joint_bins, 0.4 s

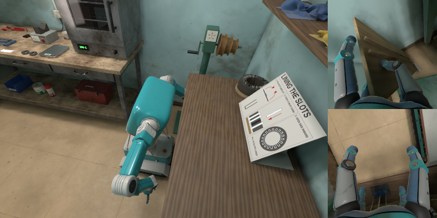R joints -26 91 -26 127 52 -46 18, 103 -470 358, -25 1 -97, 86 45 -22, 126, tips 0 -73 123, 72 0 123, 0 72 123, -72 0 123. L joints 48 32 4 74 12 -56 104, 729 463 499, 75 21 -63, 19 -98 -9, 3, tips 0 4 122, 75 0 122, 0 -13 123, -86 0 117. Torso joints 93. Base. Camera 271 -837 1605, -11 70 -71, 98 19 3

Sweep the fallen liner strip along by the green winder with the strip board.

128 128 128 128 128 128 128 255 128 128 128 128 128 128 128 128 128 128 128 128 128 131 124 129 130 128 131 0 128 128 128 128 128 128 128 129 127 128 128 128 128 128 128 128
